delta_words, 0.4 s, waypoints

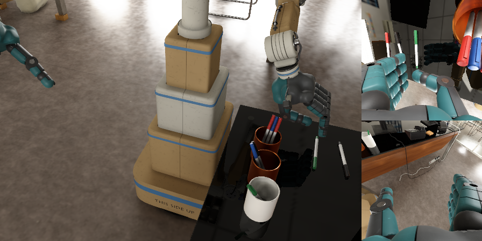R -449 497 675, 33 64 -70, -85 -13 -52, 156, tips 0 -96 181, 43 93 184, 14 93 184, -14 93 184, -43 93 184. L 378 670 722, 41 90 -17, -84 45 31, 16, tips 0 -11 166, 43 -53 184, 14 -53 184, -14 -53 184, -43 -53 184. Camera 744, 0 68 74, 100 0 0

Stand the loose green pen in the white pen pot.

R right 0 tipaway 0 L right 26 down 65 near 2 tipaway 0 close 1t500500500i500500500m500500500r500500500l500500500
